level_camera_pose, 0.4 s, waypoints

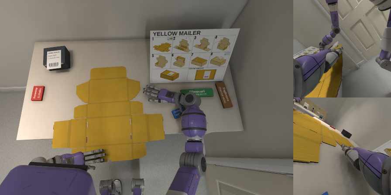R 79 951 303, -29 95 8, -85 -29 43, 28, tips 56 104 74, 26 144 97, 4 149 107, -18 145 97. L -286 945 -15, 32 94 16, -93 34 -13, 29, tips 55 -104 74, 27 -143 97, 4 -153 102, -18 -145 97. Base. Camera 1721, 1 95 32, 100 -1 0
R520738326471595508415471543028t500500500i500500500m500500500r500500500 L428736246532594516407534487029t500500500i500500500m500500500r500500500 B500500500

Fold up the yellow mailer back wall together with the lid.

R520738326471595508415471543026m500500499r500499501 L428744246532594516407534487029
